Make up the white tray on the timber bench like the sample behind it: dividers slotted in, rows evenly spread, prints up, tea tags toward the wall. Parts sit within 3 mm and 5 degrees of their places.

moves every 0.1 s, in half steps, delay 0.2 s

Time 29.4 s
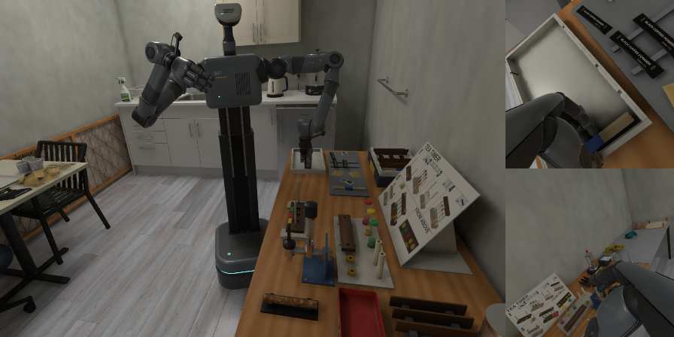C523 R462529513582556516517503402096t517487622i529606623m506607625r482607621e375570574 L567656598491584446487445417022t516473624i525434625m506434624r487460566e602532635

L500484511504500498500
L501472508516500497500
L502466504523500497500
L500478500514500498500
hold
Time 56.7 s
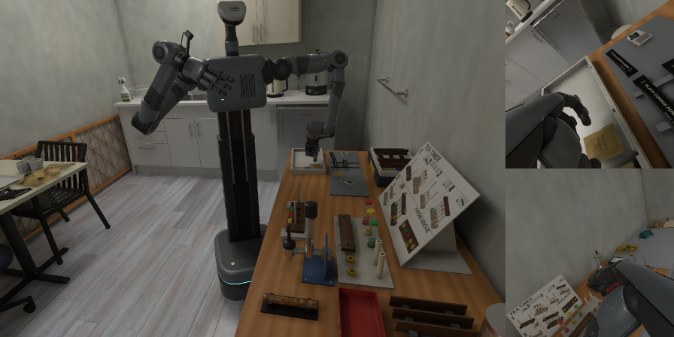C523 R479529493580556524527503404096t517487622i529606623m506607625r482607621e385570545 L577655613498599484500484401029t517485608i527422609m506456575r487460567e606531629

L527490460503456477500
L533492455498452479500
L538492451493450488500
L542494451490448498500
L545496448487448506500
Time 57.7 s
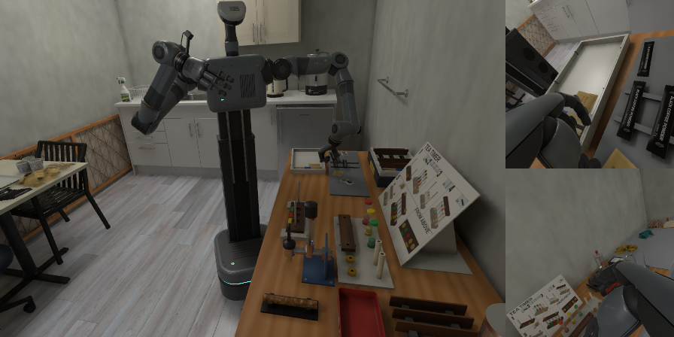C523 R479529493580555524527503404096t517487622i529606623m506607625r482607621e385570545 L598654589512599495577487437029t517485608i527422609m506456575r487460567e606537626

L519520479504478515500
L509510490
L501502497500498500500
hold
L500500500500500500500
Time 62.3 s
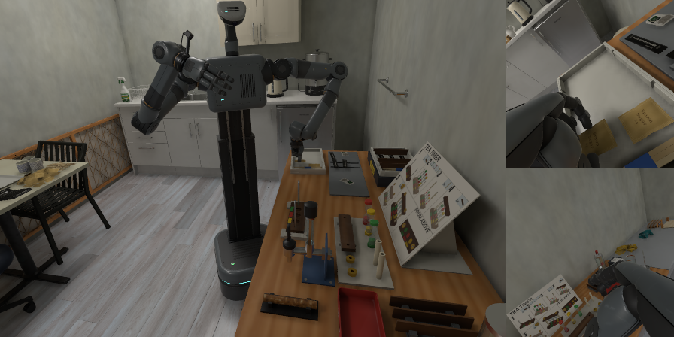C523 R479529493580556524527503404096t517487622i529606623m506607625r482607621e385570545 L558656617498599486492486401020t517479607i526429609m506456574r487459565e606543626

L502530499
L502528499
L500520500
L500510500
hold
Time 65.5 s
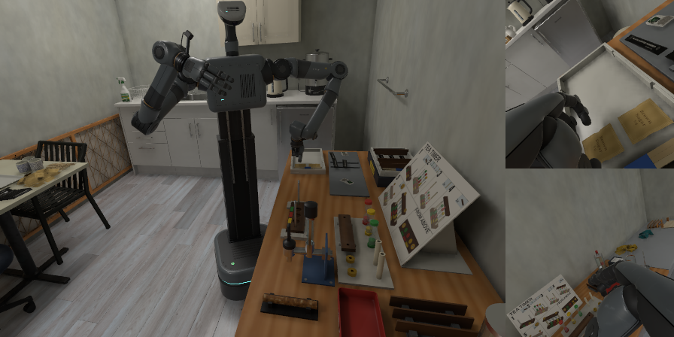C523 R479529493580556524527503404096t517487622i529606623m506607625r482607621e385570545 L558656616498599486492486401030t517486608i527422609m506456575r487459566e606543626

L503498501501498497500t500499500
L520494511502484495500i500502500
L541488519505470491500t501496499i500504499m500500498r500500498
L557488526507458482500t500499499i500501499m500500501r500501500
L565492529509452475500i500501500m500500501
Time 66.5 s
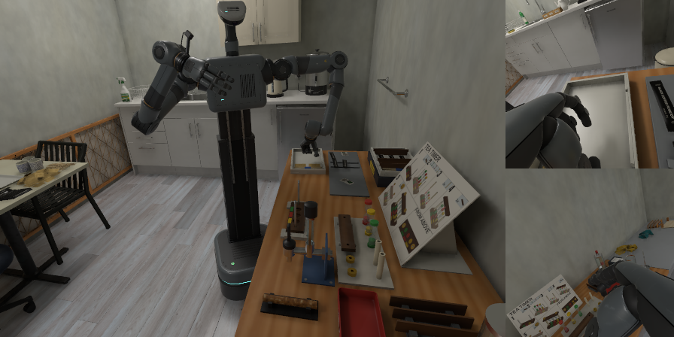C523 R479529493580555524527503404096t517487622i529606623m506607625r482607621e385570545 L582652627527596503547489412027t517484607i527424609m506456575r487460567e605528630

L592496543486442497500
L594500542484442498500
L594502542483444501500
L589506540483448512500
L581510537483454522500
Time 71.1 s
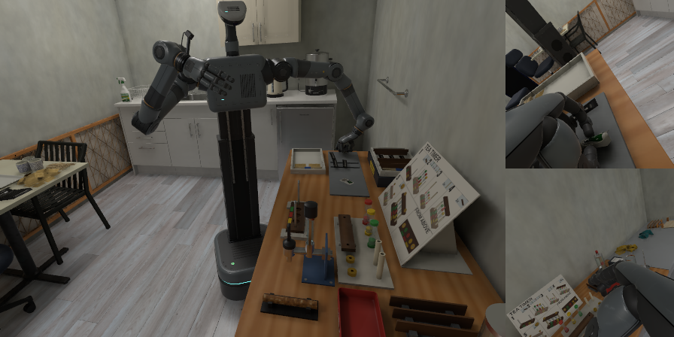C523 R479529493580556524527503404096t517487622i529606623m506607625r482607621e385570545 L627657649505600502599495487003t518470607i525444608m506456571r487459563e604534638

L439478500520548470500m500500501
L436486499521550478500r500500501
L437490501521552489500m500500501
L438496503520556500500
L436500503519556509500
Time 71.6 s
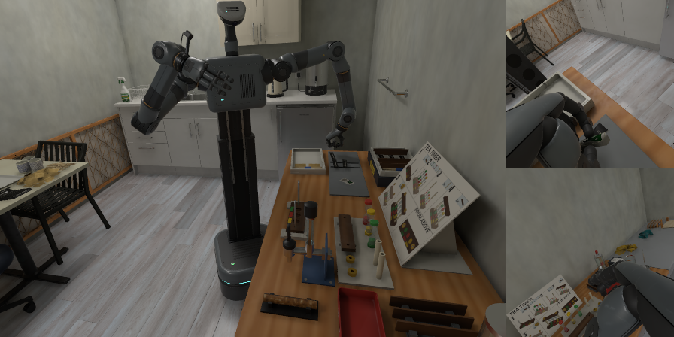C523 R478529493580555524527503404096t517487622i529606623m506607625r482607621e385570545 L613651649529595510583480447003t518470607i525444608m506456573r487459565e603516634

L436504503520556516500
L437508505517556519500
L444512507508556525500
L448514505502554530500
L449518507498552531500
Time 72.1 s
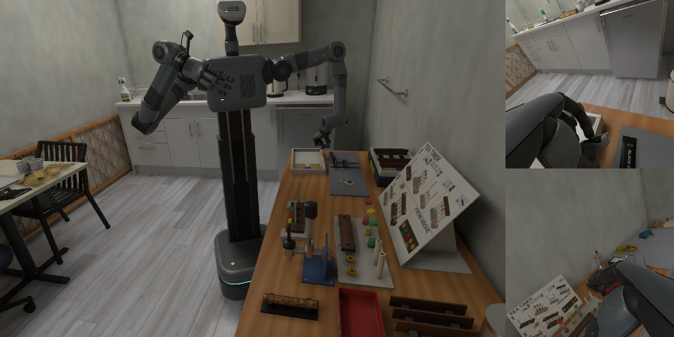C523 R479529493580556524527503404096t517487622i529606623m506607625r482607621e385570545 L595652650521598508541499409003t518470607i525444608m506456573r487459565e604521633

L453520507495546528500
L460520504493536520500
L473514503496526510500
L486508502498514505500
hold
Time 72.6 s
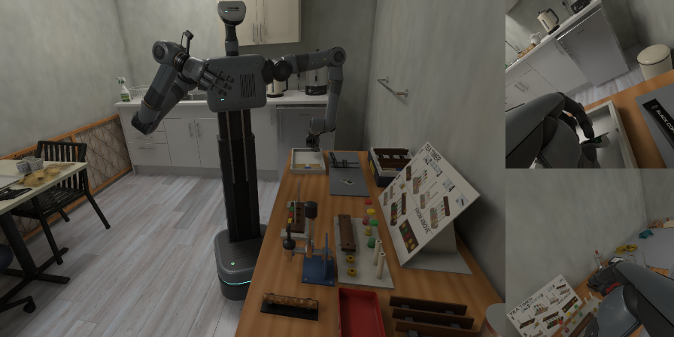C523 R479529493580556524527503404096t517487622i529606623m506607625r482607621e385570545 L583656651501600500505500400003t518470607i525444608m506456573r487459565e604527634

hold
L500514500e502516495
L498528501502498499500
L497528499
L498518501
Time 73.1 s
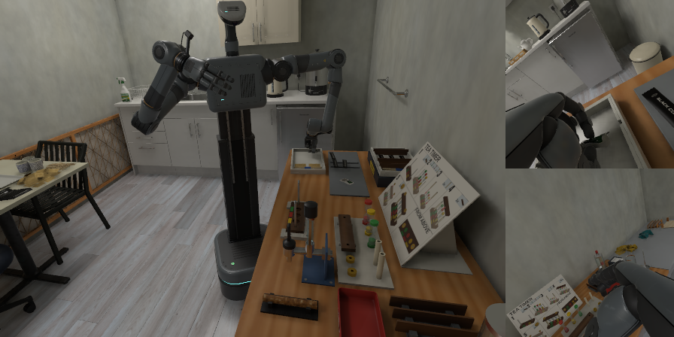C523 R479529493580556524527503404096t517487622i529606623m506607625r482607621e385570545 L582660651500600500502500400003t518470607i525444608m506456573r487459565e605530634

L500508500
hold
hold
hold
hold
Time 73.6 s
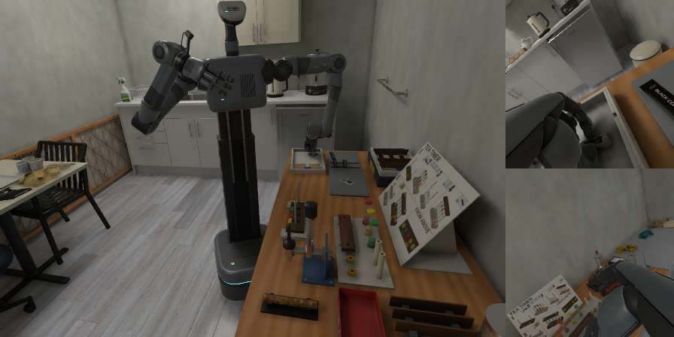C523 R479529493580556524527503404096t517487622i529606623m506607625r482607621e385570545 L582662652500600501502501400003t518470607i525444608m506456573r487459565e605533634

Lt500503501i501495501m500500501r500500501
Lt499509502i501487501
Lt500509499i502482501m500500502r500500501
Lt500509500i501486500m500500501
L500502500i501492500
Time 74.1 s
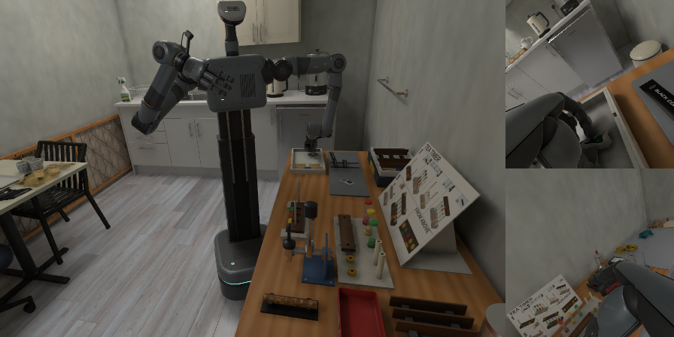C523 R479529493580556524527503404096t517487622i529606623m506607625r482607621e385570545 L582662652500600501502501400016t517478608i526432609m506456574r487459566e605533634

Lt500503500
L500500500
hold
hold
hold
hold
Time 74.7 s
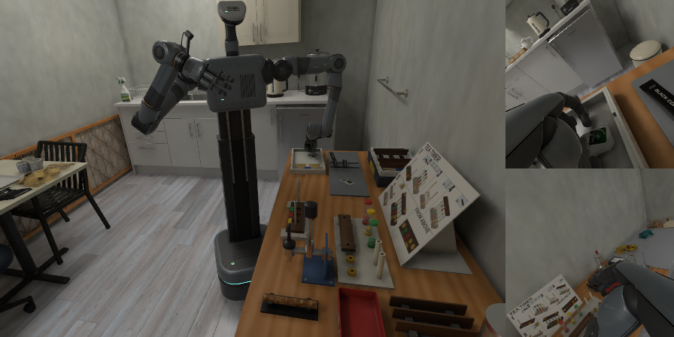C523 R479529493580556524527503404096t517487622i529606623m506607625r482607621e385570545 L582662652500600501502501400025t517483607i527425609m506456575r487459566e605533634

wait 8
L500498500
L500492500
L500486500
L500482500
L498482501
L500488500
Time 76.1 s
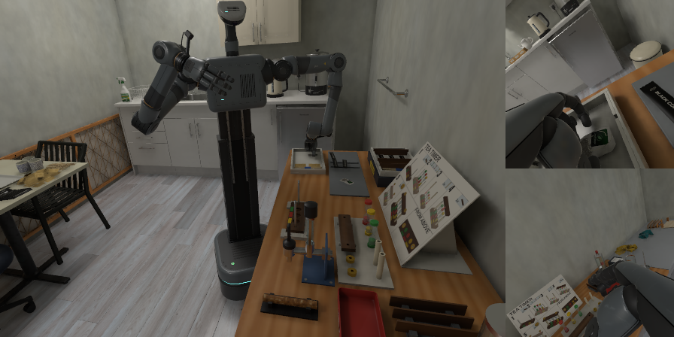C523 R479529493580556524527503404096t517487622i529606623m506607625r482607621e385570545 L582660652500600501502501400025t517483607i527425609m506456575r487459566e605531634

hold
L500500500
hold
L500500500500498500500t500497500i500503500
L500500500500486500500t500492500i499509500
L500500500500470500500t500489500i499512500
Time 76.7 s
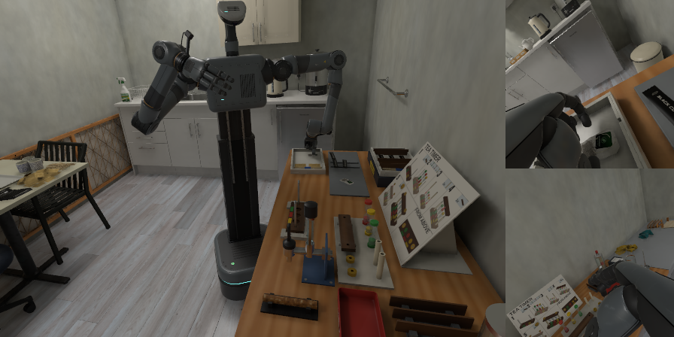C523 R479529493580556524527503404096t517487622i529606623m506607625r482607621e385570545 L582658651500600501503500400025t517482607i527425609m506456575r487459566e605529634

L500498500500456500500t500490500i499505500
L500498500498448501500i499505500
L498500501498444501500t500505500i500502499
L497500499498444501500t500506500i500502500
L499500498500444500500t500501500i500501500
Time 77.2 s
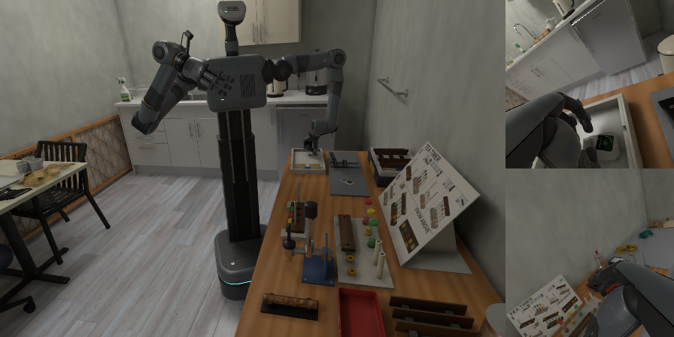C523 R479529493580556524527503404096t517487622i529606623m506607625r482607621e385570545 L582658651500600500537500407008t517470608i526436609m506456575r487459566e604526635

L499500498500442500500t500497500i500501500
L499500498498442501500t500496500
L498500501498444501500t500499499i500502499
L498500501498444501500t501498499i500504499m500500498r500500499
L499500498498442501500t500501500i500501500m500499500r500500501
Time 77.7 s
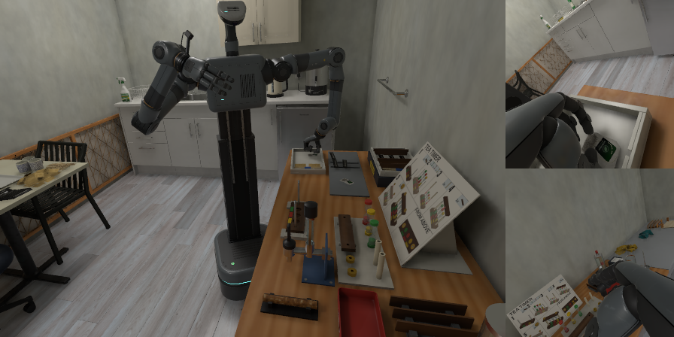C523 R479529493580556524527503404096t517487622i529606623m506607625r482607621e385570545 L582658651500600501582500443008t517472608i525438609m506456575r487459566e604524637

L499500498497442499500t500498500i500501500m500500499r500500499
L497500499499444498500i500498501m500500501r500500501
L497500499500444500500t500498500
L498500496498448501500
L498500496497458499500
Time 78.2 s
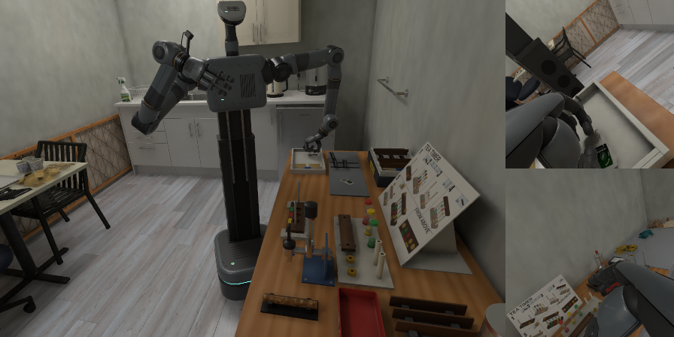C523 R479529493580556524527503404096t517487622i529606623m506607625r482607621e385570545 L581658651500600501599500487006t517470607i525439609m506456574r487459566e603523639

L499502498499470498500
L500514500500486500500
L499526498500496500500
L499524498
L500516500
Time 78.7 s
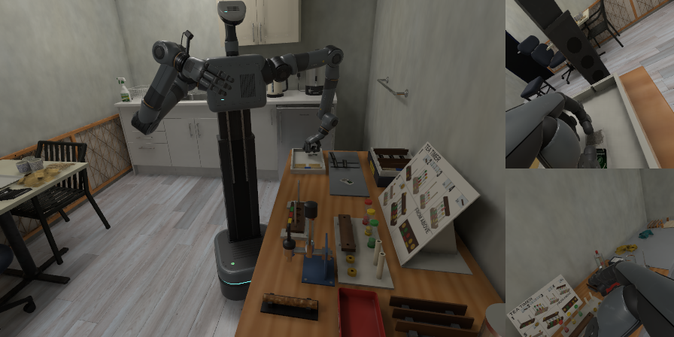C523 R479529493580555524527503404096t517487622i529606623m506607625r482607621e385570545 L581660650500600500599500515006t518470607i525438609m506456575r487459567e603526641

hold
L502504504
L504504515500504500500i500498501
L507504532500506500500
L510504539500506500500t500500501
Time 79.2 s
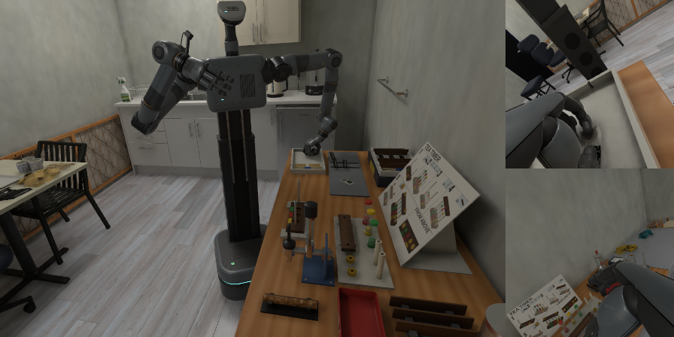C523 R478529493580555524527503404096t517487622i529606623m506607625r482607621e385570545 L581663651500600500599500514005t517469607i525439608m506456575r487459567e603528642

L510504539500506500500i500498502
L509504535500506500500t500501502
L506504530500506500500
hold
Lt500502502
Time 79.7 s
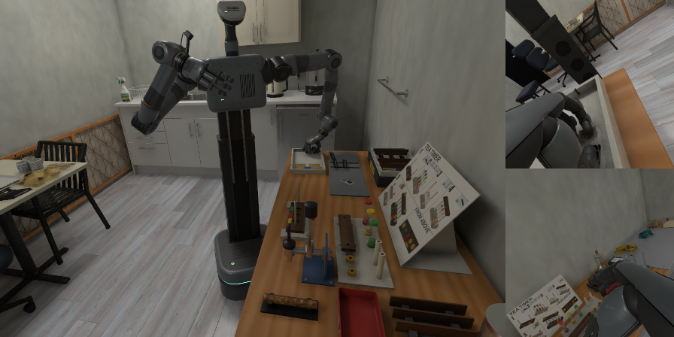C523 R478529493580555524527503404096t517487622i529606623m506607625r482607621e385570545 L583663659500600500600500510004t517468607i525438608m506456575r487459567e602529643

L502498506
L502490506t501503502
L501478502t501503501i500499501
L500468500t501500499i500501500
L499476498i500501499
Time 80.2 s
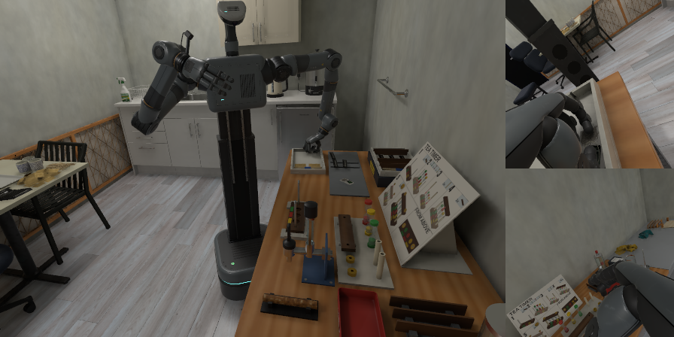C523 R479529493580556524527503404096t517487622i529606623m506607625r482607621e385570545 L584661661500600500600500509007t517470609i525437610m506456575r487459567e602527643

Lt500499499
L500500500
hold
hold
hold
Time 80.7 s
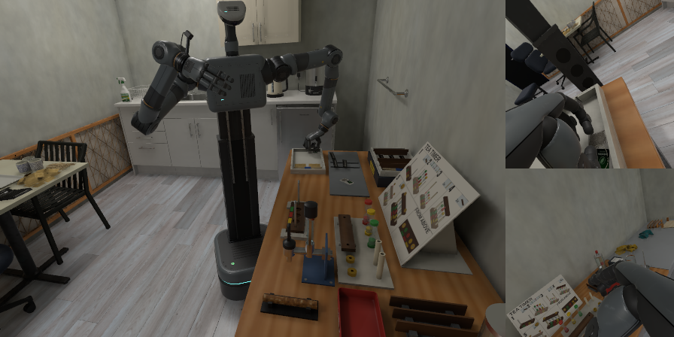C523 R479529493580556524527503404096t517487622i529606623m506607625r482607621e385570545 L584657661500600500600500509006t518470608i525438609m506456575r487459567e602524642

L497502497500506500500
L494508496500512500500
L497518497
L500526500
L500524500
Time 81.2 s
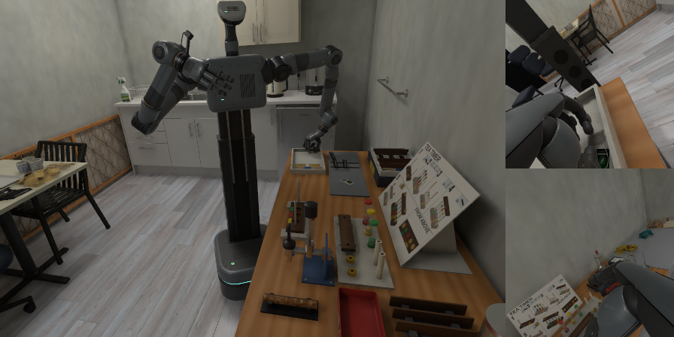C523 R479529493580555524527503404096t517487622i529606623m506607625r482607621e385570545 L583659660500600500600500504006t518470608i525438609m506456575r487459567e602526642

L500518500
hold
hold
L501504497500498500500i500501500
L502504495500496500500t500498499i500503499m500500497r500500497
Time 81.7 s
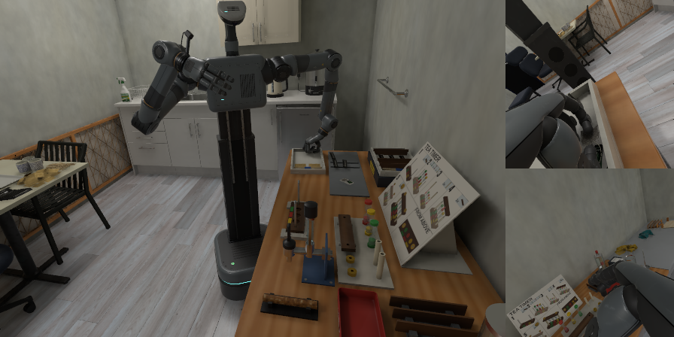C523 R478529493580555524527503404096t517487622i529606623m506607625r482607621e385570545 L583663660500600500600500503006t518469607i525438608m506456575r487459567e602529643

L504504494499494498500
L504504494497494499500t500498499i500502499m500500497r500500497
Lt500499500i500501500m500500497r500500497
L501500497500500500500i500500501m500500497r500500497
L501494497t499501501m500500497
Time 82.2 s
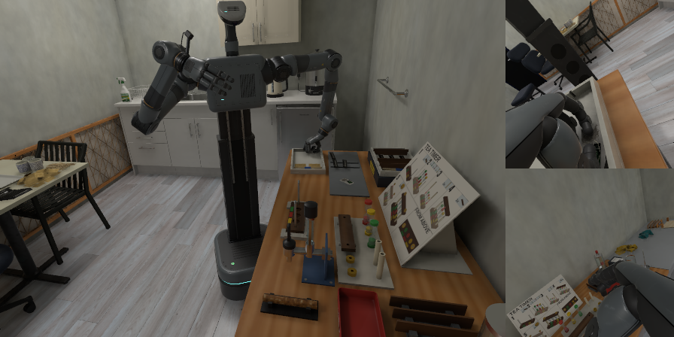C523 R479529493580555524527503404096t517487622i529606623m506607625r482607621e385570545 L583663660500600500600500507002t518467606i525441607m506456571r487459564e602529644

L502486499m500500499
L500474500m500500501r500500501
L498468501t500502501i500497501m500500506r500500506
L498478501
L500492500m500500504
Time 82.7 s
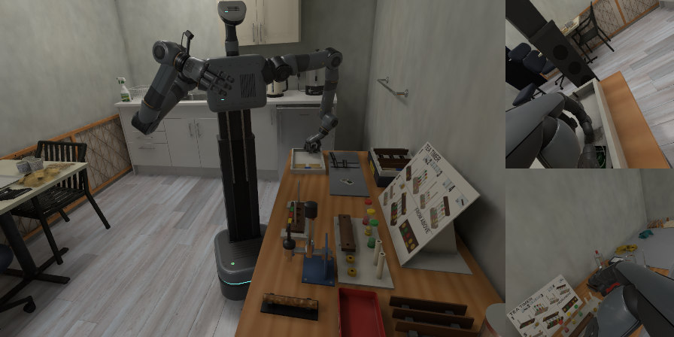C523 R479529493580556524527503404096t517487622i529606623m506607625r482607621e385570545 L584659659501600500600499507003t517468607i525441608m506456569r487459562e602524642

Lr500500501
hold
L501498497500502500500t500502500i500498500
L504490479502516499500t500508500i501492500
L509482455505532496500t500511500i501487500
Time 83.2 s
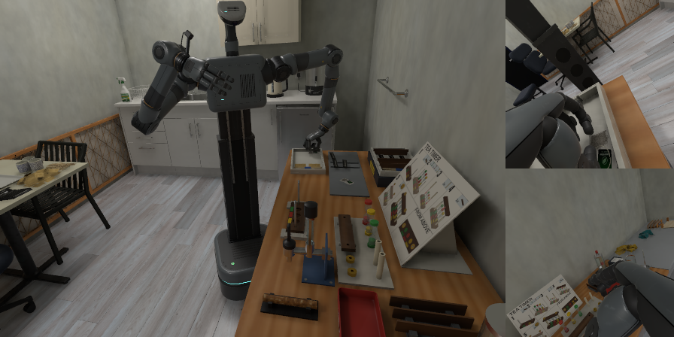C523 R479529493580556524527503404096t517487622i529606623m506607625r482607621e385570545 L584657659500600500600500507006t517470607i525438609m506456574r487459567e602523641

L512482436507544491500t500511500i501489500
L512486425509552485500t500507500
L513488425511552480500
L514490431511550480500i500499500
L512492432511550480500
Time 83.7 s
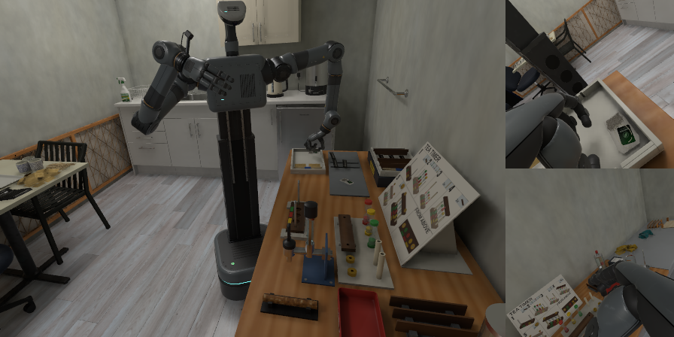C523 R479529493580556524527503404096t517487622i529606623m506607625r482607621e385570545 L586653645510599504595492471025t517483607i527425609m506456574r487459567e603517635

L515494428509554481500
L521494422508558483500
L522496419509562490500
L521498417508562494500
L521498417507562497500
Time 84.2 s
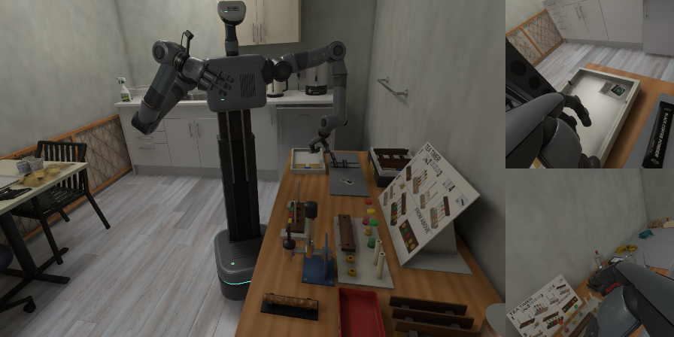C523 R479529493580556524527503404096t517487622i529606623m506607625r482607621e385570545 L591651624528596500567481428026t517483607i527424609m506456575r487459567e604523632

L521500417510562498500
L519502418510562498500e509554470
L518506416510562498500
L518506416510560498500
L519506418512560503500
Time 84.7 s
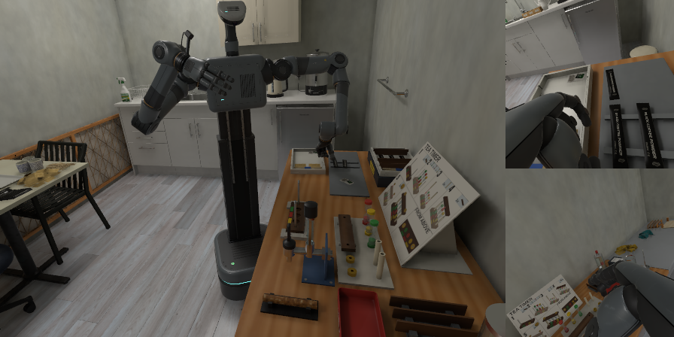C523 R479529493580556524527503404096t517487622i529606623m506607625r482607621e385571544 L597652601527596491516486402026t517483607i527424609m506456575r487459567e606536626

L520508420515560509500
L521508422517558514500
L521508422519556518500
L521508422519554518500
L520510424516554517500
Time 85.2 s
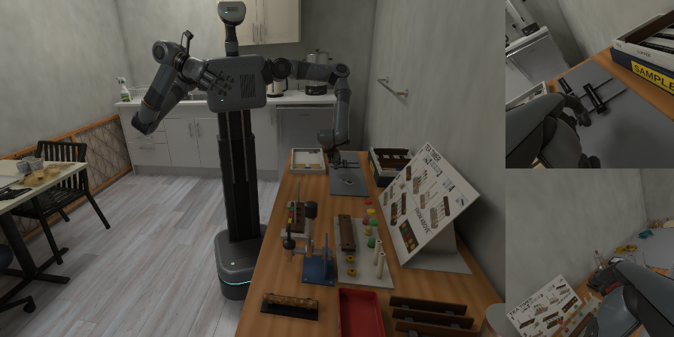C523 R479529493580556524527503404096t517487622i529606623m506607625r482607621e385570544 L602654579514599492462498408026t517483607i527424609m506456575r487459567e606547616

L517514434512548512500
L512518451505538507500
L507516471502524504500
hold
L501502497
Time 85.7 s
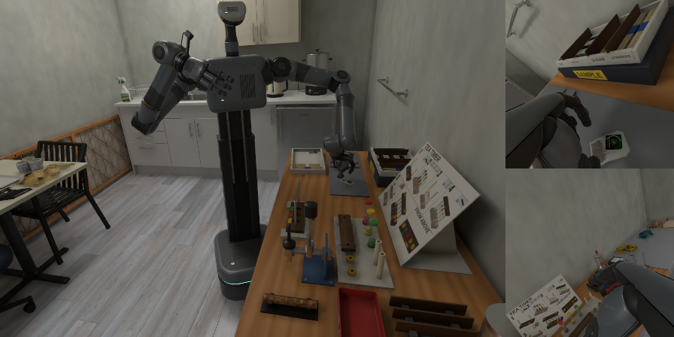C523 R479529493580556524527503404096t517487622i529606623m506607625r482607621e385570544 L606657562500600500427501431026t517483607i527424609m506456575r487459567e604552608

hold
hold
L498508501
L500522500
L501528502
L501524502
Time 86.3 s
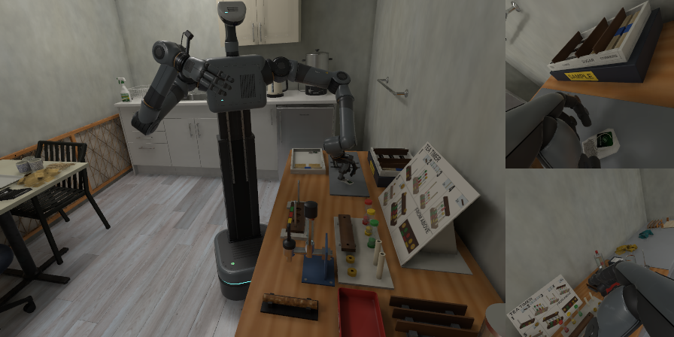C523 R479529493580556524527503404096t517487622i529606623m506607625r482607621e385570544 L606659561500600500426500433026t517483607i527424609m506456575r487459567e603554607

L500514500
L500506500
hold
hold
hold
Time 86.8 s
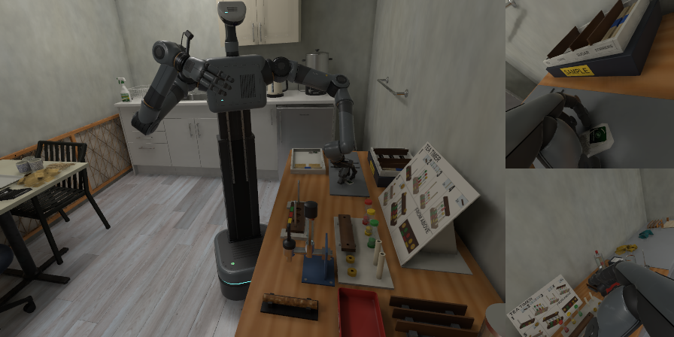C523 R479529493580556524527503404096t517487622i529606623m506607625r482607621e385570544 L606664561500600500426500433026t517483607i527424609m506456575r487459567e603556606

Lt500494500i500506500
Lt500488500i499511500
Li499512500
Lt500492500i500505500
Lt500497500i500501500
Lt500505500i500502500r500500499
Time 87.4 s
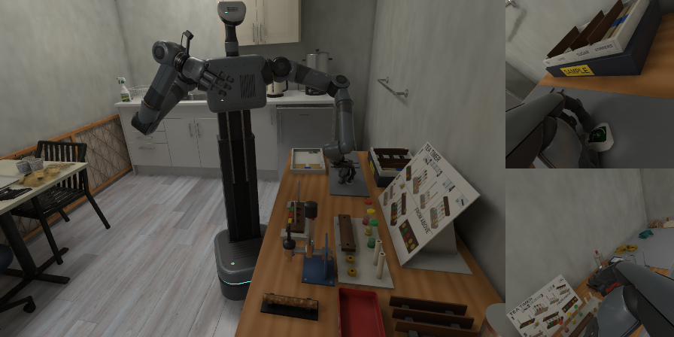C523 R479529493580555524527503404096t517487622i529606623m506607625r482607621e385570544 L606664561500600500426500433009t517472607i526435609m506456575r487459567e603556606

Lt500504499i499505499m500500497r500500497
Lt500502499
Li499504499m500500497r500500497
Lt500498500m500500497r500500497
Lt500498500i500503500m500500497r500500497
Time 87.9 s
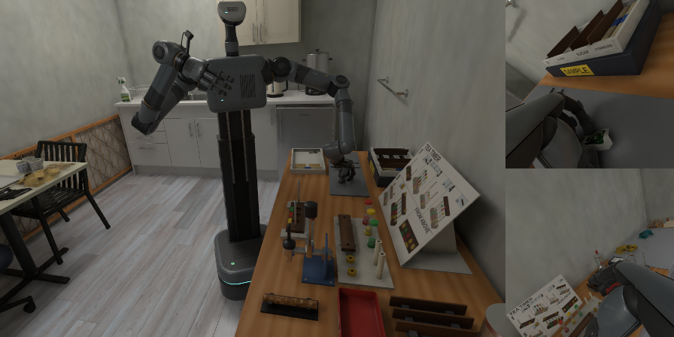C523 R479529493580556524527503404096t517487622i529606623m506607625r482607621e385570544 L606664561500600500426500433009t517474607i525440608m506456572r487459564e603556606

Lt500498500m500500497r500500497
Lt500497500i500503500m500500497r500500497
Lm500500497r500499498
hold
Lm500500501r500499501
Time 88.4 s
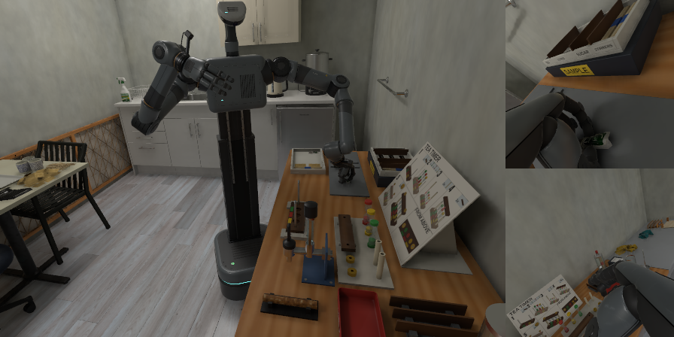C523 R479529493580556524527503404096t517487622i529606623m506607625r482607621e385570544 L606664561500600500426500433004t518470607i525444608m506456567r487459559e603556606

Li500501501m500500503r500500502
Lr500501503
L501490502m500500503r500501503
L499474503m500500503
L491458519497496497500t500499501r500500502
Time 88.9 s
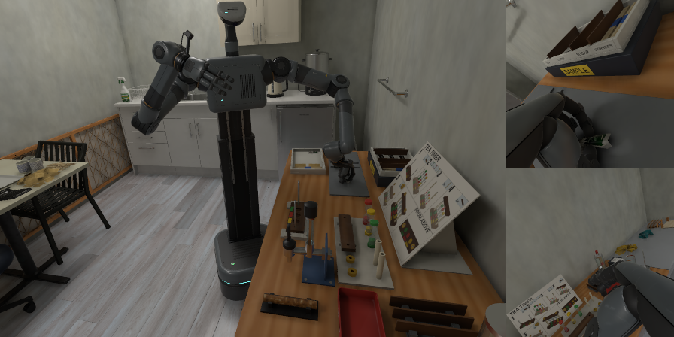C523 R479529493580556524527503404096t517487622i529606623m506607625r482607621e385570544 L606663562500600500426500433002t518470607i525445608m506456569r487459562e603556606

L477450549492488492500m500500502r500500502
L462458579489480485500
L451472599483474477500i500501500m500500501
L446482608482472473500m500500501r500500501
L446486608485470474500t500499500
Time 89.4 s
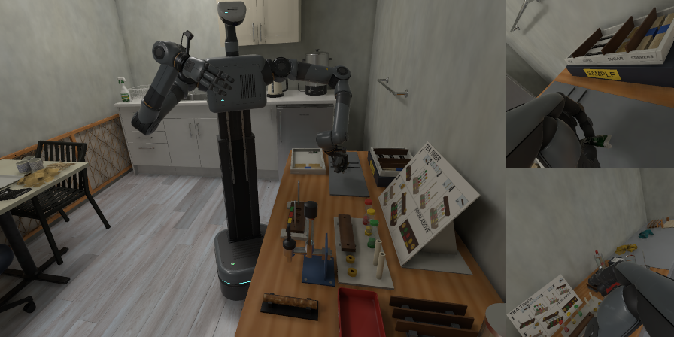C523 R479529493580555524527503404096t517487622i529606623m506607625r482607621e385570544 L599653576512599492436501423002t518469608i525445608m506456572r487459564e606546616

L447492605490470482500i500501500
L449496604498470490500
L450498606503470497500
L449500604506470499500t500499500i500501500
L449502604507470501500
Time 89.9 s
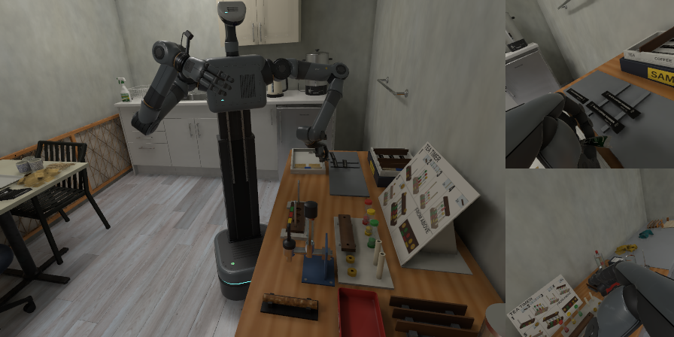C523 R479529493580555524527503404096t517487622i529606623m506607625r482607621e385570544 L586650605528595491459503409000t518468608i525447609m506456573r487459565e606544624

L451504604509470505500m500500501
L453508605509470516500
L455514604505470528500i500501500
L457518603499472533500t500499499
L459518602493474534500
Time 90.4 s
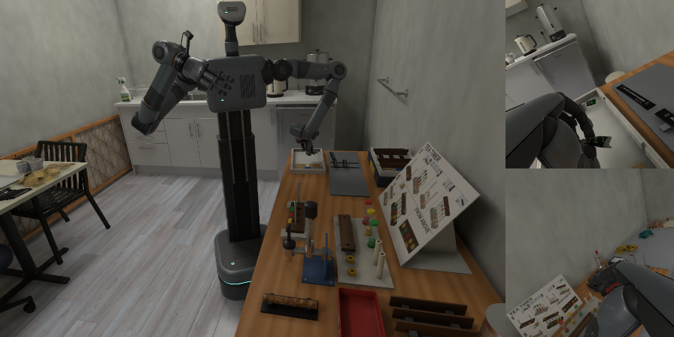C523 R479529493580555524527503404096t517487622i529606623m506607625r482607621e385570544 L573652634519598504485507401000t518468608i524447609m506456574r487459565e605541631

L464518585491478525500t500499500
L474520561493484514500
L484516535496490506500
L493506514t500499500i500501500
hold
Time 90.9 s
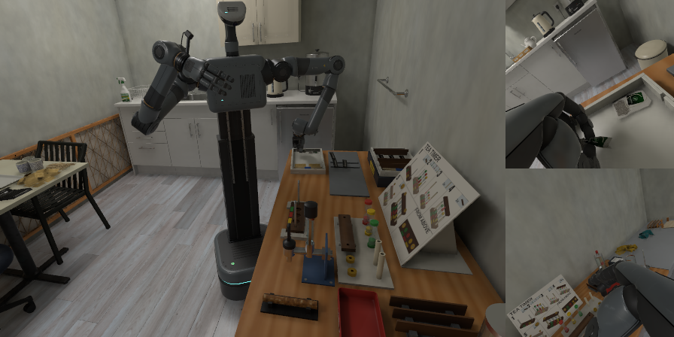C523 R479529493580556524527503404096t517487622i529606623m506607625r482607621e385570544 L564657654501600500502500400000t518467608i524448609m506456574r487459565e604536637

hold
hold
hold
hold
L500502500
